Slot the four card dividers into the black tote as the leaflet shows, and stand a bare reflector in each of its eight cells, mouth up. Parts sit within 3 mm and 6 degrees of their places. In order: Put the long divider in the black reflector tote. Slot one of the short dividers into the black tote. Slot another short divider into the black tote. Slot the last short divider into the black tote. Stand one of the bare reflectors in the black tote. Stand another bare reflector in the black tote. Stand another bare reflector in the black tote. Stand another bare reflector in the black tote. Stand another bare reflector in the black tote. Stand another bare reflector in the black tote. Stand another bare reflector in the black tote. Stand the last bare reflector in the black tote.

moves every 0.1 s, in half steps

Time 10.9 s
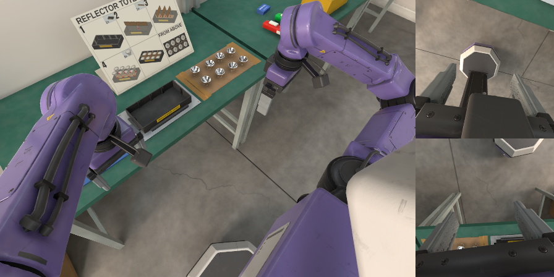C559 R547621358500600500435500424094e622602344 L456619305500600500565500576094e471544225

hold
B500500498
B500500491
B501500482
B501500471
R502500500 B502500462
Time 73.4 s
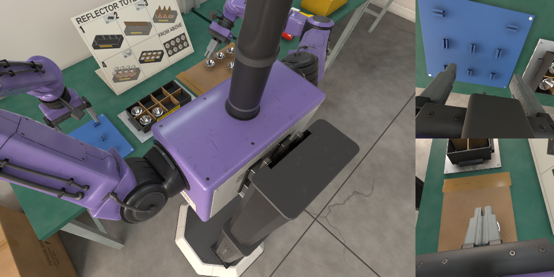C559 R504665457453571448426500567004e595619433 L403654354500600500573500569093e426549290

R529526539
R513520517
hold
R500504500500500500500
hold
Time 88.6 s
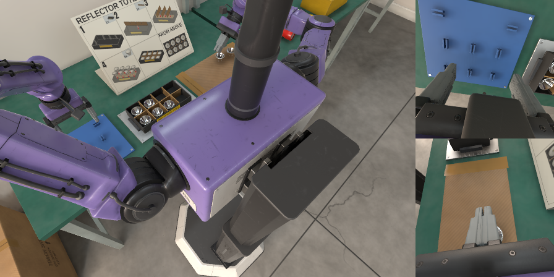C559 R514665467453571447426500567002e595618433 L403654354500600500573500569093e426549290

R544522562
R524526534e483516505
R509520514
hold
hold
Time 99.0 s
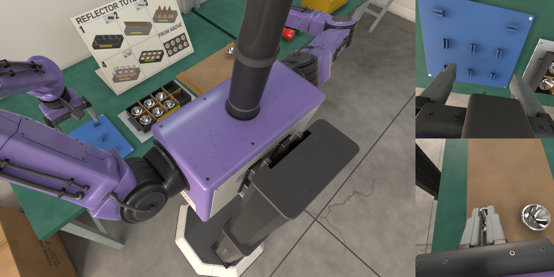C559 R542675466453571447425500566012e608613425 L403654354500600500573500569093e426549290

R500472500
R495446495
R486420487
R468418469
R442434447
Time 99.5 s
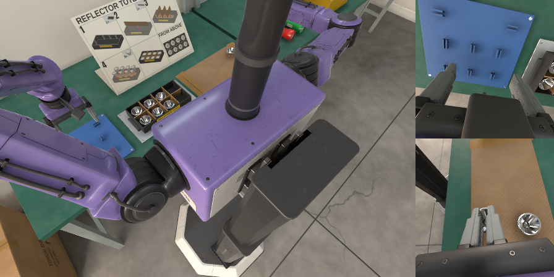C559 R540665464453571448425500567012e611610423 L403654354500600500573500569093e426549290

R417460426
R400480412
R393492406
R389498403
R390500401
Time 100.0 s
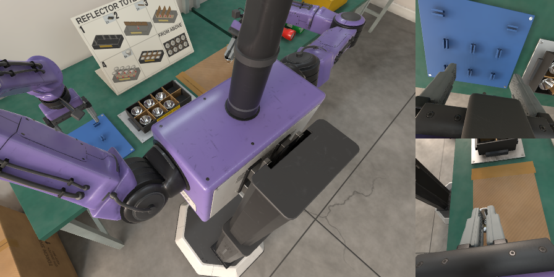C559 R521659447454571447425500566012e611609423 L403654354500600500573500569093e426549290

R388500401
R388500401
R388500401e455526531
R390500401e446532536
R390500401
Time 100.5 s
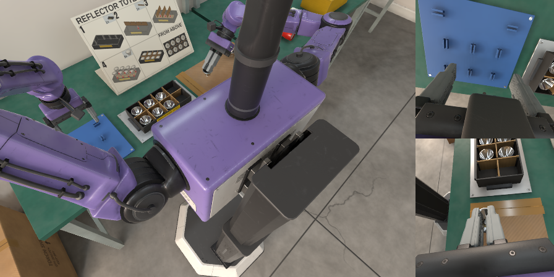C559 R499660427454571447425500566012e603613429 L403654354500600500573500569093e426549290

R390498401
R390500401
R400508412e419532534
R417526428
R445546452
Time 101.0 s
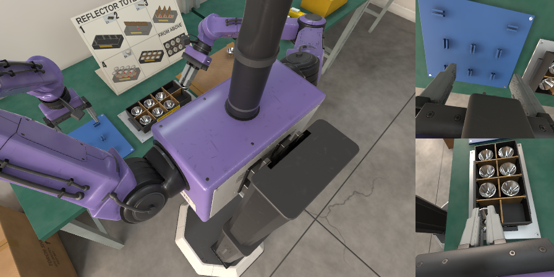C559 R478660408454571447425500566012e588619436 L402654354500600500573500569093e426549290

R471562473
R488564491
R496558499
R500542500
R500524500
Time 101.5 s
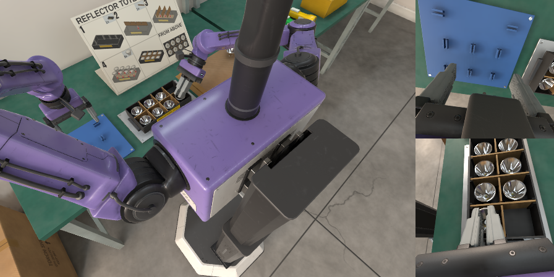C559 R474672405453571447425500566012e583624437 L403654354500600500573500569093e426549290

hold
R500504500
hold
hold
R500502500500500500494
hold
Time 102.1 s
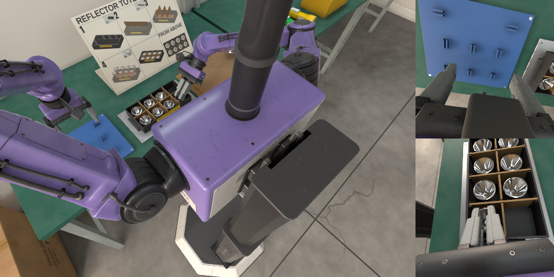C559 R474673405453571447425500566010e583624437 L403654354500600500573500569093e426549290

hold
hold
R500490500
R500474500e500498500
R510458512
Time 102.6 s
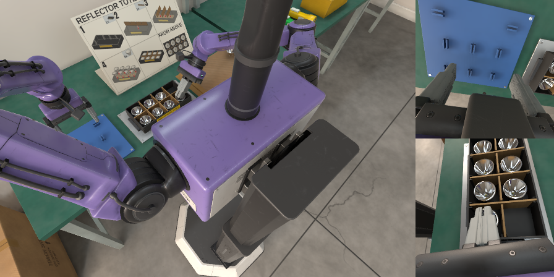C559 R474671405453571447425500566002e584624437 L403654354500600500573500569093e426549290

R524448532
R545454558
R562470582
R575488601
R581498611e554484477
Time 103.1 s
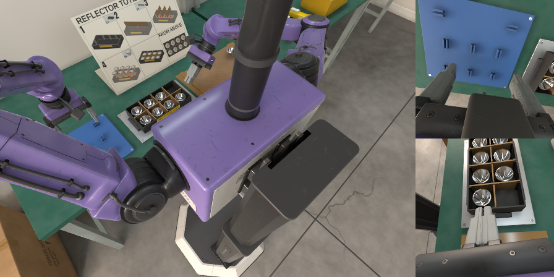C559 R485665419453571447425500567002e592619434 L403654354500600500573500569093e426549290

R583502613
R583502611
R583502611
R583502611
R583502611
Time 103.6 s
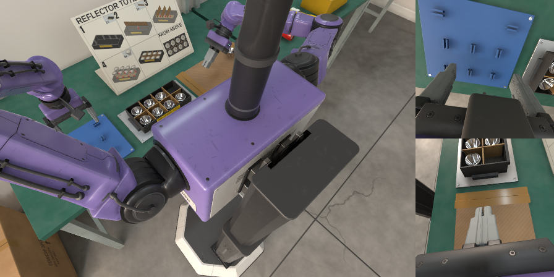C559 R501665442453571447425500567002e600615431 L403654354500600500573500569093e426549290

R583502613
R583504611
R583502611e489508506
R583502611
R583504611
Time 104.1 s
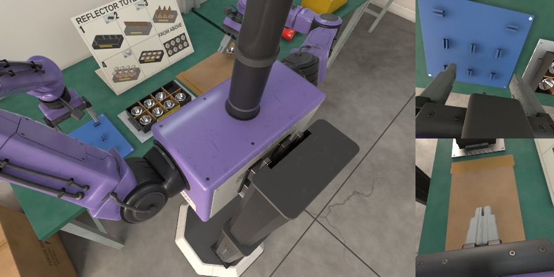C559 R518665465453570447425500566002e599615431 L403654354500600500573500569093e426549290

R581504611
R578504608
R565510591
R546522563
R524524534
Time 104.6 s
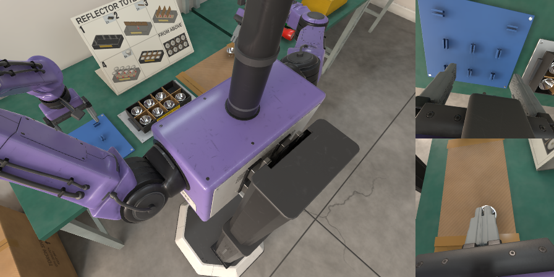C559 R531666483453570447425500567002e590617436 L403654354500600500573500569093e426549290

R509520514
hold
hold
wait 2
R495506495
R490514488
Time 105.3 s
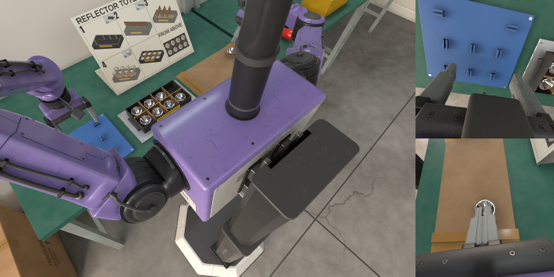C559 R533669485453571447425500566002e588618436 L403654354500600500573500569093e426549290

R486524481
R483528476e514514493
R482528478
R484524480
R488516487
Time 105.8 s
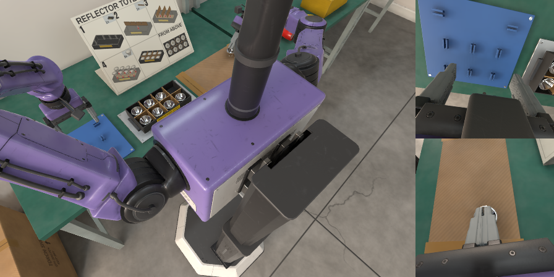C559 R530674481453571447425500566002e590620435 L403654354500600500573500569093e426549290

hold
R498502498
hold
hold
R500500500500500500511
hold
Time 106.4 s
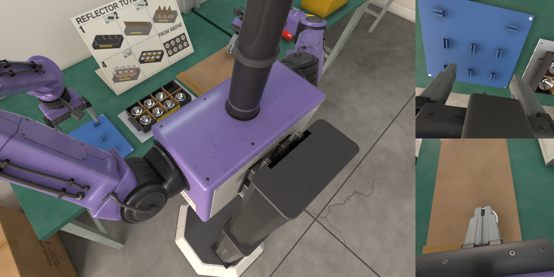C559 R529675480453571447425500566012e590620435 L403654354500600500573500569093e426549290

hold
hold
R500490500
R500472500
R497446495
R488420487
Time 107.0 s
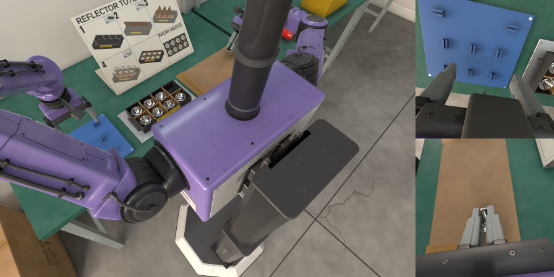C559 R528672480453571447425500567011e591619435 L403654354500600500573500569093e426549290

R470416467
R444432443
R421460420e525492487
R405482405e519500490
R399494397e512504492
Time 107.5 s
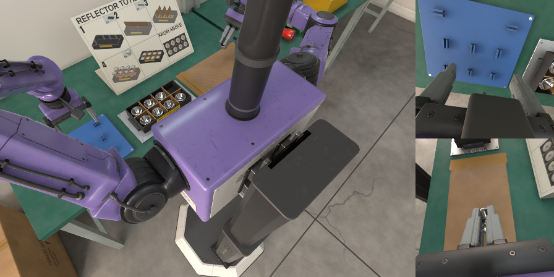C559 R517660469453571448425500567011e596615433 L403654354500600500573500569093e426549290

R397498395e500504500
R395500394e491506504
R395500394e482510508
R393500394e475512511
R395500394e464514515
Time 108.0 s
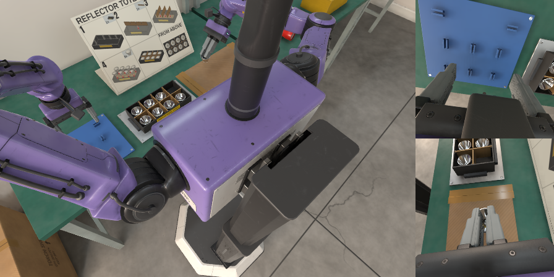C559 R496659447453571447425500566011e594616434 L403654354500600500573500569093e426549290

R395500394e456518517
R395500394
R395500394
R395500396e430518520
R405508407e431522516
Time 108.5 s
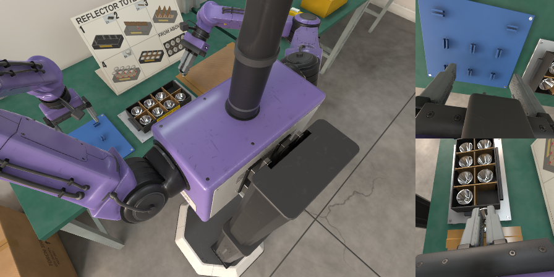C559 R475660426454571447425500566011e583619438 L403654354500600500573500569093e426549290

R424526425
R447546448
R471562472
R488566489
R498558498
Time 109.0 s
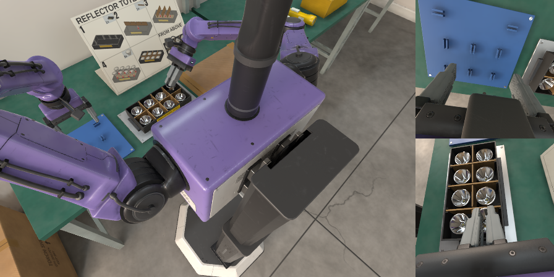C559 R465668415453571447425500566011e574624439 L403654354500600500573500569093e426549290

R500544500
hold
hold
hold
hold
R500500500500500500495
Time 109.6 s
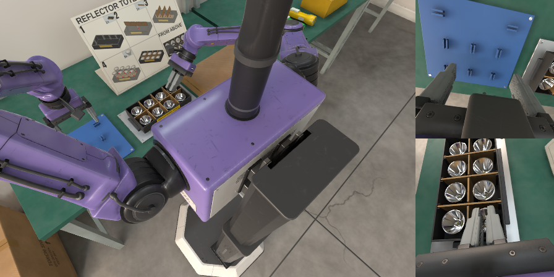C559 R465673415453571447425500566011e574626438 L403654354500600500573500569093e426549290

hold
hold
hold
R500492498e502504498
R500476498e502498500
R507452506500500500507e508486502
